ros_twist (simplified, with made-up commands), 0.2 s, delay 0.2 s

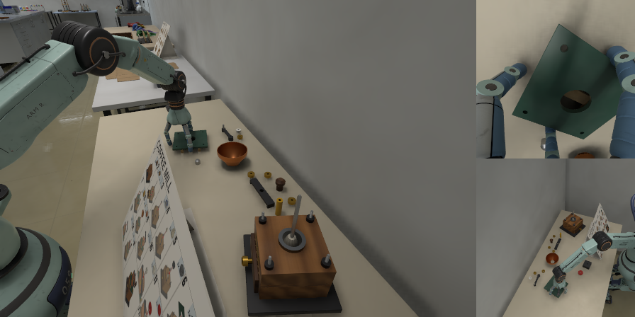R 426 450 779, 0 0 -100, 97 -23 0, 129, tips 0 -53 152, 76 32 145, -76 32 145. Base. Camera 316 -458 1303, 30 76 -57, 93 -37 -1

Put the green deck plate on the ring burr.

twist: {linear: {x: 0.006, y: -0.077, z: 0.152}, angular: {x: -0.01, y: 0.00, z: -0.04}}
gripper: {position: 0.113}
thumb: {thumb_x: 0.000, thumb_y: 0.000, thumb_z: 0.000}
index: {index_x: 0.000, index_y: 0.000, index_z: 0.000}
middle: {middle_x: 0.000, middle_y: 0.000, middle_z: 0.000}
cmd_vel: {linear: {x: 0.000, y: 0.000}, angular: {z: 0.00}}
